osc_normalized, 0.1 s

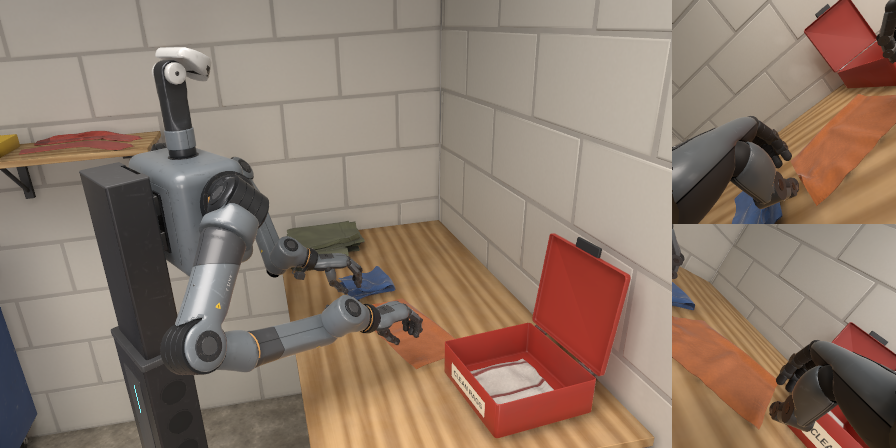R 378 -357 105, 42 -4 -91, 90 -11 42, 24, tips 17 27 124, 25 67 124, 6 67 124, -14 67 121. L 454 -82 104, 37 -20 -91, -81 41 -42, 25, tips 17 -26 123, 25 -67 124, 6 -67 124, -14 -67 121. Base. Camera -415 -1124 844, 58 73 -37, 77 -64 -6

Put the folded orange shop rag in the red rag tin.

[0.034, 0.016, 0.002, -0.013, 0.025, 0.076, 0.11, 0.000, -0.036, 0.000, 0.003, 0.036, 0.000, 0.000, 0.036, 0.000, -0.003, 0.030, 0.000, 0.000, 0.000, 0.000, 0.000, 0.000, 0.000, 0.48, 0.000, 0.000, 0.000, 0.000, 0.000, 0.000, 0.000, 0.000, 0.000, 0.000, 0.000, 0.000, 0.000, 0.000, 0.000]
